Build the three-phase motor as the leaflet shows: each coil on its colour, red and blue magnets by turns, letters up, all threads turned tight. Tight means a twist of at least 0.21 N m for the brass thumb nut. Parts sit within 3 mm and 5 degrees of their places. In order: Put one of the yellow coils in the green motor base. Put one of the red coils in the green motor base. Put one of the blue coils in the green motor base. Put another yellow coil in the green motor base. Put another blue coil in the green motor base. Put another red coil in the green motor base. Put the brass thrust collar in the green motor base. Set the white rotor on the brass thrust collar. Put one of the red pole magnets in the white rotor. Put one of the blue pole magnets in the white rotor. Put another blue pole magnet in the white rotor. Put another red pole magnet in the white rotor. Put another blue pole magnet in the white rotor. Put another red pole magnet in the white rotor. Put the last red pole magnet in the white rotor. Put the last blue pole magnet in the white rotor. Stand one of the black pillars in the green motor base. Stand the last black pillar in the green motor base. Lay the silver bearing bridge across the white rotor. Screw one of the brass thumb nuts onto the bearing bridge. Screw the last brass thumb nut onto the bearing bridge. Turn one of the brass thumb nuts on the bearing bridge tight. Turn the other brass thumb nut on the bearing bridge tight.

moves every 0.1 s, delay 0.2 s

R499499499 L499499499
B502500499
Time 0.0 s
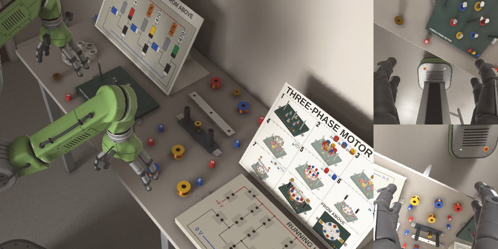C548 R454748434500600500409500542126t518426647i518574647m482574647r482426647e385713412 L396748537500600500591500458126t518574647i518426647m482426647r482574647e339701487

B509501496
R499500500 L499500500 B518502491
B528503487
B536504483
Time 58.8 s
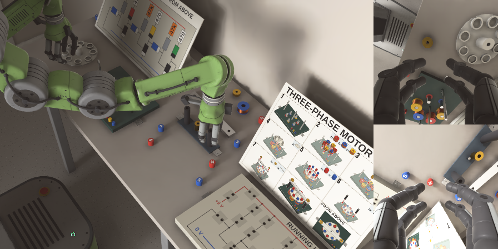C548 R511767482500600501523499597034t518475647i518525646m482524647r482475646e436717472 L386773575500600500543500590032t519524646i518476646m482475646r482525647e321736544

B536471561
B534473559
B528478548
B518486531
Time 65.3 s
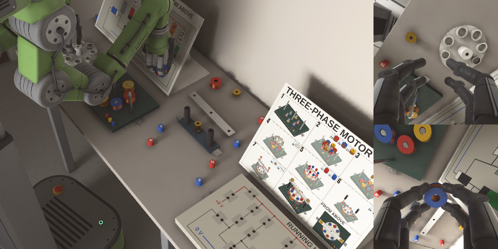C548 R472766550501600500540499592017t519484646i518517646m482516646r482484646e423731494 L391773587500600500519500598032t519524646i518476646m482475646r482525647e335737541

R438502513500511502500
R454509509500508502500
R469518506500506501500
R484528503
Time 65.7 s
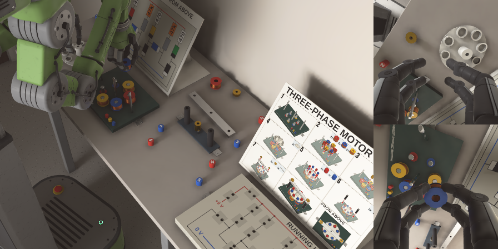C548 R439766558501600500557499582017t519484646i518517645m482516646r482484646e415732490 L391773587500600500519500598032t519524646i518476646m482475646r482525647e335737541

R493533501
R498527499
R499515499
R499506499
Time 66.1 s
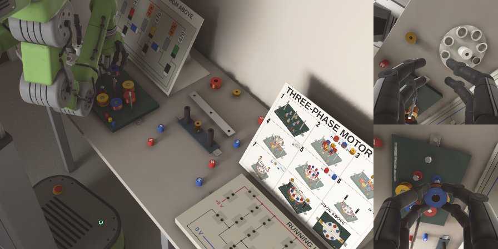C548 R431775559501600500561500579017t519484646i518517645m482516646r482484646e413739489 L391773587500600500519500598032t519524646i518476646m482475646r482525647e335737541

hold
hold
R500499499
hold
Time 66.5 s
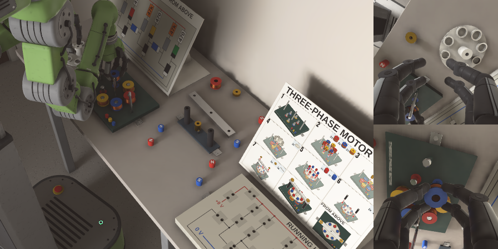C548 R430781559500600500561500579017t519484646i518517645m482516646r482484646e413742488 L391773587500600500519500598032t519524646i518476646m482475646r482525647e335737541

hold
R500499499i501482493m501481492r501518492
R501500498
hold
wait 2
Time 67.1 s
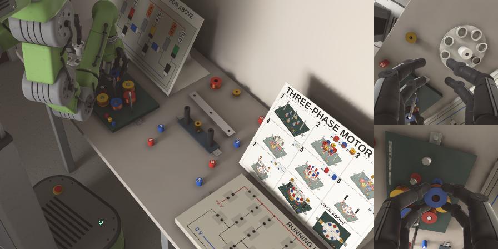C548 R431781559500600500561500579017t519484646i518517645m482516646r482484646e413742488 L391773587500600500519500598032t519524646i518476646m482475646r482525647e335737541

R499501502i501483492m501481492r501518492e501506505
R498504505i501483493m501481492r501518493e501507506
R498504504i501482493m501481492r501518493e501505505
R498502502i501482493m501481492r501518492e500501502
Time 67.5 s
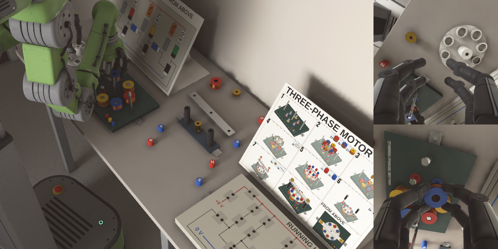C548 R431782560500600500561500579017t519484646i518517645m482516646r482484646e413742488 L391773587500600500519500598032t519524646i518476646m482475646r482525647e335737541

R499502500i501482493m501481492r501519492e500500499
R499503499i501482493m501481492r501519492
R500504499i501483493m501481492r501518492
R500505499i501483493m501481492r501518492
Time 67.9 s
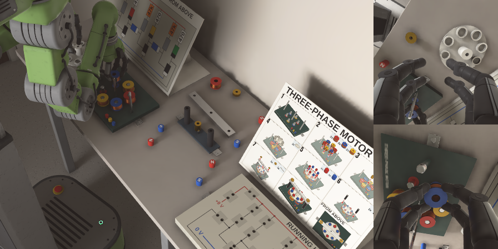C548 R430783561500600500561500579017t519484646i518517645m482516646r482484646e413744490 L391773587500600500519500598032t519524646i518476646m482475646r482525647e335737541

R500510499i501483493m501481492r501518492
R499515499i501482493m501481492r501518492
R499513499i501482493m501481492r502518493
R499507500i502482493m502481492r502518493
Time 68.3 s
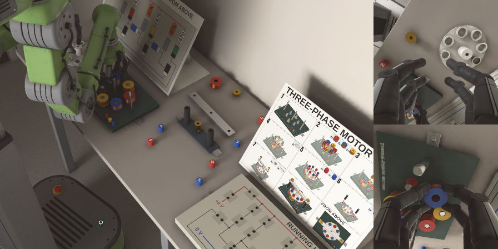C548 R430787561500600500561500579017t519484646i518517645m482516646r482484646e413745489 L391773587500600500519500598032t519524646i518476646m482475646r482525647e335737541

R500503500i502482493m502481492r502518493
Ri502483493m502481492r502518492
Ri502483493m502481492r502518492
R499499499i502483493m502482492r502518492
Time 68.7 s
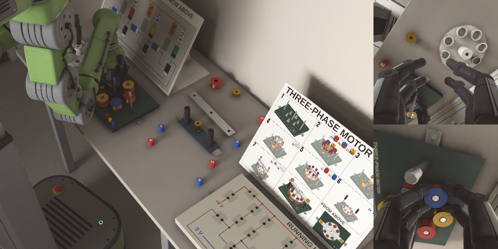C548 R430790561500600500561500579017t519484646i518517645m482516646r482484646e413746488 L391773587500600500519500598032t519524646i518476646m482475646r482525647e335737541

Rt499509497i501487495m501486494r501514495
Rt500503499i500495499m500495499r500505499
Rt500499500i500501500m500501500r500499500
Rt500499500i500501500m500501500r500499500
Rt500498500i500501500m500501500r500498500
Rt500498500i500502500m500502500r500498500
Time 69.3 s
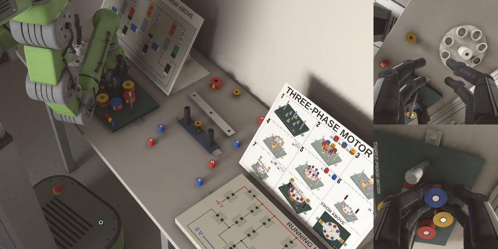C548 R430790561500600500561500579019t519483646i518518646m482517646r482483646e413746488 L391773587500600500519500598032t519524646i518476646m482475646r482525647e335737541

Rt500495500i500505500m500505500r500495500
Rt499495500i500507500m500506500r500494500
Ri500505500m500505500
Ri500502500r500498500
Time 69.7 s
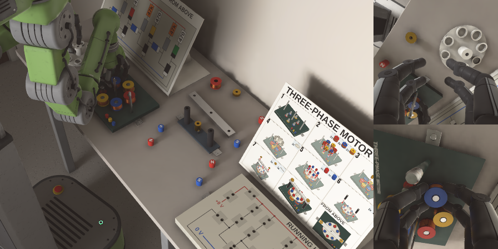C548 R430790561500600500561500579025t519480646i518521646m482520646r482480646e413746488 L391773587500600500519500598032t519524646i518476646m482475646r482525647e335737541

Rt500499500m500501500
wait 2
R500500500
R500499500
R500495499
R500488499
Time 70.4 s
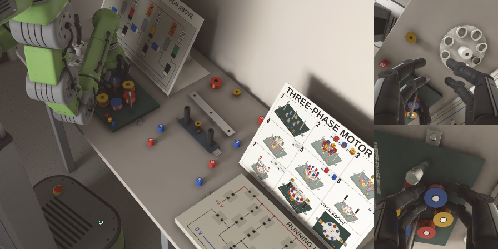C548 R430790561500600500561500579034t518476646i518525646m482525646r482475647e413746488 L391773587500600500519500598032t519524646i518476646m482475646r482525647e335737541

R500473499
R500461499
R500455499500498500500
R501458498500493500500
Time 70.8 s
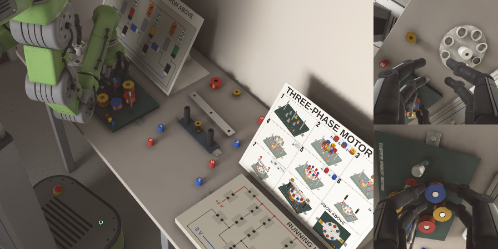C548 R430785561500600500561500579034t518476646i518525646m482525646r482475647e413744489 L391773587500600500519500598032t519524646i518476646m482475646r482525647e335737541

R506469494499483500500
R511483489499473500500
R519493483499465499500
R527498479500461498500
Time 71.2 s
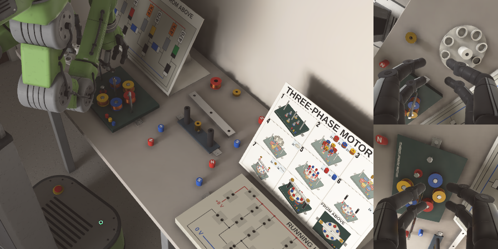C548 R431768560501600500551499586034t518476646i518525646m482525646r482475647e413734490 L391773587500600500519500598032t519524646i518476646m482475646r482525647e335737541

R532500476500460498500
R535501476500459498500
R537501479500459498500
R537501482500459498500
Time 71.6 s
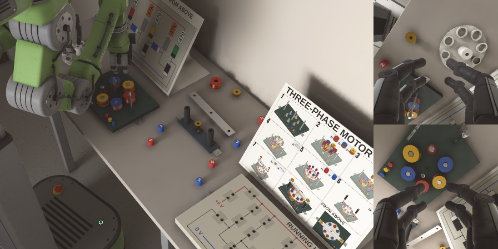C548 R442767552502600501500499600034t518476646i518525646m482525646r482475647e413730485 L391773587500600500519500598032t519524646i518476646m482475646r482525647e335737541

R539501485501459498500
R541500488501459498500
R543500492501458498500
R545499495501458498500
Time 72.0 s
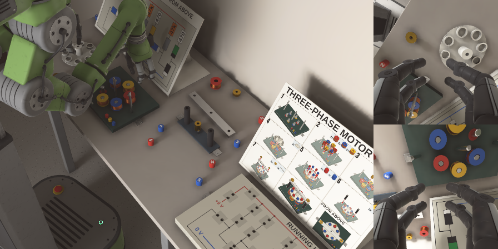C548 R458767544502600503444499583034t518476646i518525646m482525646r482475647e414728483 L391773587500600500519500598032t519524646i518476646m482475646r482525647e335737541

R546499498501460498500
R546499501501463498500
R546498505501472498500
R545498509501482499500
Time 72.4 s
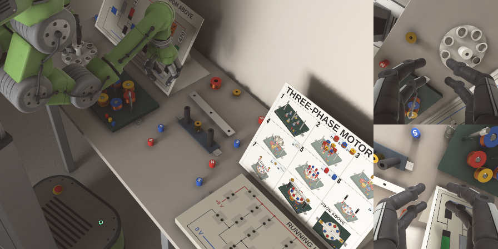C548 R477767542501600506407498537034t518476646i518525646m482525646r482475647e421724488 L391773587500600500519500598032t519524646i518476646m482475646r482525647e335737541

R543498514501491499500
R541499518e533480521 Le500501500
R539501522e532481522
R537505525e532486523
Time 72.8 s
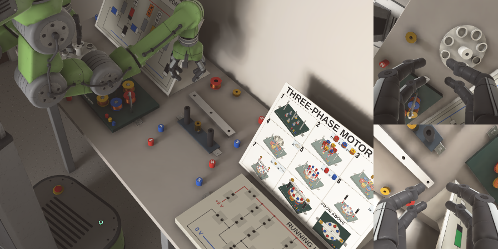C548 R496767546499600507400498508034t518476646i518525646m482525646r482475647e435720496 L391773587500600500519500598032t519524646i518476646m482475646r482525647e335737541

R533517527
R529528528
R521537525
R514538520
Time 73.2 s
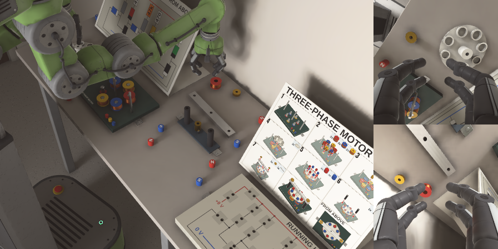C548 R512771555499600507400498507034t518476646i518525646m482525646r482475647e450713506 L391773587500600500519500598032t519524646i518476646m482475646r482525647e335738541

R506528514
R501515508
R499506504
hold
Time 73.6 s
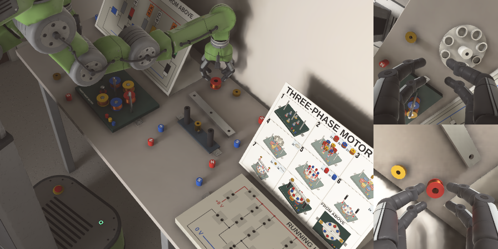C548 R519784563499600506400498507034t518476646i518525646m482525646r482475647e458713513 L391773587500600500519500598032t519524646i518476646m482475646r482525647e335738541

hold
hold
hold
hold
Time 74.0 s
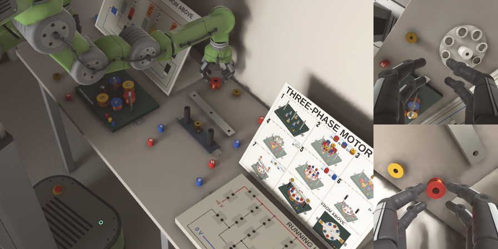C548 R519787564500600507400499508034t518476646i518525646m482525646r482475647e458714514 L391773587500600500519500598032t519524646i518476646m482475646r482525647e335738541

R498499500
hold
R498499500
hold
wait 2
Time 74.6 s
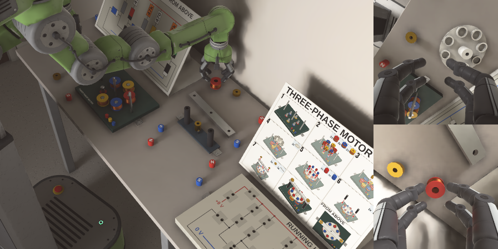C548 R519787565500600507400499508034t518476646i518525646m482525646r482475647e458714514 L391773587500600500519500598032t519524646i518476646m482475646r482525647e335738541

R499503499t500499500i500501500m500501500r500499500
R499507499500500499500
R499511499
R499512500
R499511500
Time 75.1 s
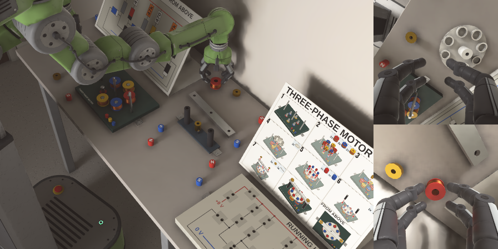C548 R519789565500600507400500508035t518475646i518526646m482525646r482475647e458714514 L391773587500600500519500598032t519524646i518476646m482475646r482525647e335738541

R499507499
R499503499
hold
hold
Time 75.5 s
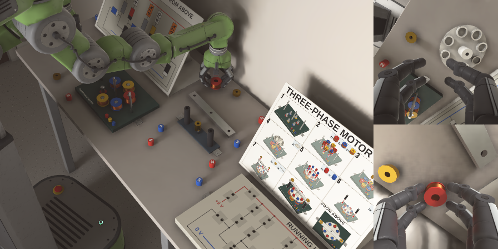C548 R519794565500600507400500508035t518475646i518526646m482526646r482475647e458716514 L391773587500600500519500598032t519524646i518476646m482475646r482525647e335738541

Rt500502500i500498500m500498500r500503500
Rt500504500i500493500m500495500r500505500
Rt500504500i500491500
Rt500504500i500496500m500495500r500505500
Rt500504500i500496500m500495500r500505500
Rt500504500m500495500
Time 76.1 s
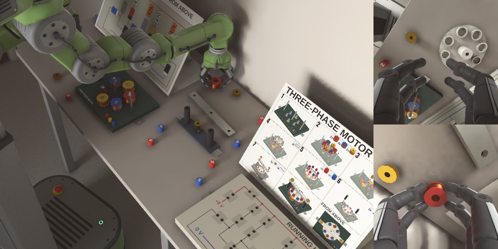C548 R519794565501600507400500508029t518477646i518522646m482523646r482478647e458716514 L391773587500600500519500598032t519524646i518476646m482475646r482525647e335738541

Rt500502499i500496499m500496498r500505498
Rt500507497i500487495m500488495r500513495
Rt500513494i500479491m500480491r500521491
Rt500514495i500479491m500480492r500521491
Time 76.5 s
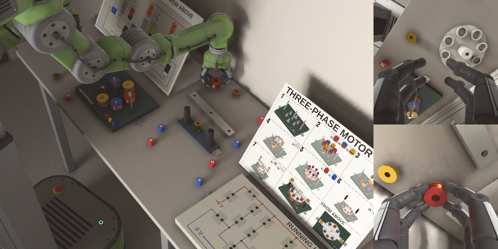C548 R519794565501600507400500508022t518481646i518519646m482518647r482481647e458716514 L391773587500600500519500598032t519524646i518476646m482475646r482525647e335738541

Rt500513495
R499494499m500483493
R499487499
R499474500
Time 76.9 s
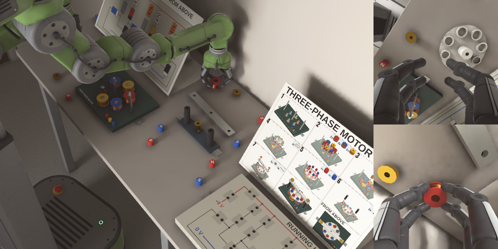C548 R519794565501600507400500508017t519483645i518516645m482515645r482483646e458716514 L391773587500600500519500598032t519524646i518476646m482475646r482525647e335738541

R499461500
R499451500500501500500
R498447498
R497445495500501500500
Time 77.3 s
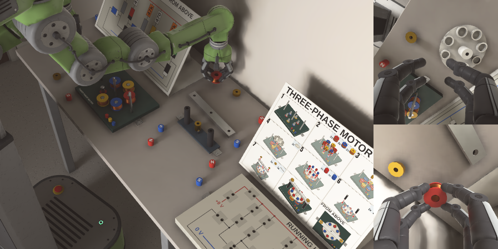C548 R519787565501600507400500508017t519483645i518516645m482515645r482483646e457714513 L391773587500600500519500598032t519524646i518476646m482475646r482525647e335738541

R496445492500502500500e498477497 Le501501501
R491450488500503501500
R485457486500505501500
R471474484500510501500
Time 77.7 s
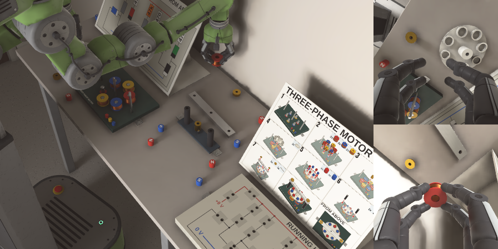C548 R518763563502600508401501510017t519483645i518516645m482515645r482483646e455707512 L391773587500600500519500598032t519524646i518476646m482475646r482525647e335738541

R457487484500516501500
R442497485499522501500
R431499486499527501500
R424500487499530501500
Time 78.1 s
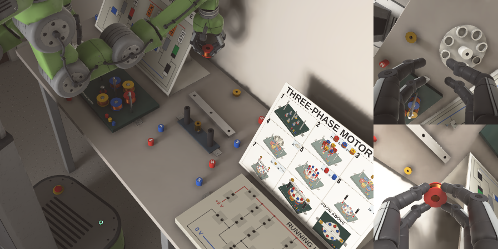C548 R508751557503600509403501524017t519483645i518516645m482515645r482483646e446707505 L391773587500600500519500598032t519524646i518476646m482475646r482525647e335738541

R421499488499531502500e453518473
R421499487499530502500
R421499488499530502500
R420499491499529502500
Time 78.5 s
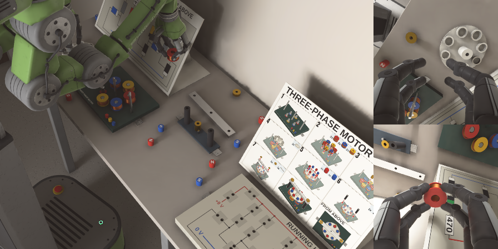C548 R478750552507600507421501561017t519483645i518516645m482515645r482483646e425715494 L391773587500600500519500598032t519524646i518476646m482475646r482525647e335738541

R421501497500528501500
R425505504500527501500
R432510509500526501500
R447522511500521501500e498509500
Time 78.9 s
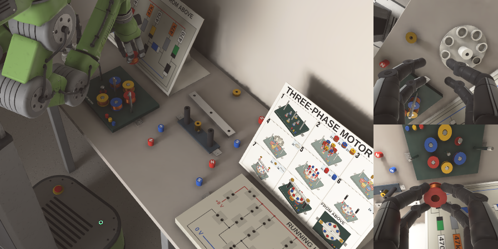C548 R449750548509600505448500585017t519483645i518516645m482515645r482483646e412720481 L391773587500600500519500598032t519524646i518476646m482475646r482525647e335738541

R462535509500516501500t499512495i501481492m501483494r501521491e499514500
R478544504500510502500e499518497 Le499496499
R489546500500506503500
R495544498
